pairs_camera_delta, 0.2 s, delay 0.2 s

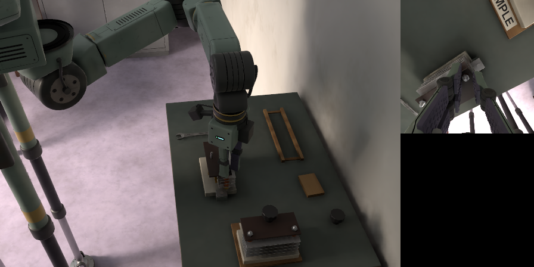R 58 70 889, 1 73 69, -45 62 -64, 16. Base. Camera 1528, -1 -73 -69

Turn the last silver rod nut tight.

position x=+2 y=-1 z=+1 rotation rx=-0.9 ry=-40.7 rz=-38.2 | base forward=+0 left=+0 turn_left=+0.0
